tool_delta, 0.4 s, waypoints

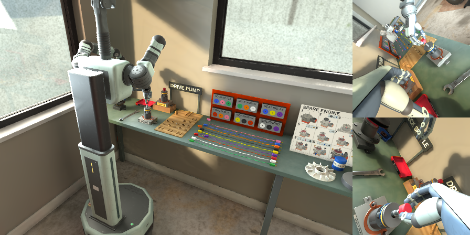R -203 693 1602, 0 100 0, 14 0 99, 16, tips 13 25 105, 20 53 105, 5 54 105, -8 36 48. L -341 626 1803, 0 100 0, -91 0 42, 81, tips 13 10 103, 18 -89 104, 3 -89 105, -11 -90 102. Base. Camera 1638, 1 46 89, 100 -2 0

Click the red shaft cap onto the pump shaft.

R500499504499500500485t500509497i499496499m500495498r500500500 L500500500500500500500 B500500500
